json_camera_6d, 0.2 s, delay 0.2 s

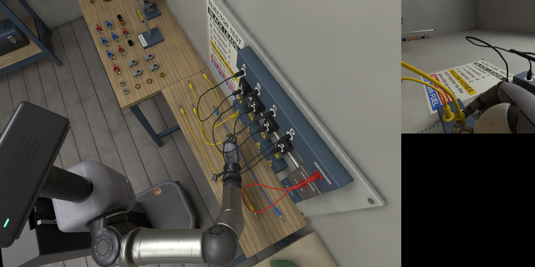R 125 19 927, 32 -57 76, -34 -82 -46, 3, tips 12 29 104, 13 52 105, 6 38 54, -8 36 47. Base. Camera 1819, -8 -38 -92
{"arm": {"position": [0.125, 0.019, 0.927], "rotation": [-0.882, 0.113, 0.457, -0.344, -0.816, -0.464], "gripper": 0.003, "thumb": [0.012, 0.029, 0.104], "index": [0.013, 0.052, 0.105], "middle": [0.006, 0.038, 0.054], "ring": [-0.008, 0.036, 0.047]}, "base": [0.000, 0.000, 0.000]}

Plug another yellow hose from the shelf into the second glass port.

{"arm": {"position": [0.132, 0.015, 0.927], "rotation": [-0.889, 0.135, 0.438, -0.350, -0.816, -0.460], "gripper": 0.000, "thumb": [0.013, 0.035, 0.102], "index": [0.013, 0.046, 0.103], "middle": [0.006, 0.038, 0.054], "ring": [-0.008, 0.035, 0.048]}, "base": [0.000, 0.000, 0.000]}
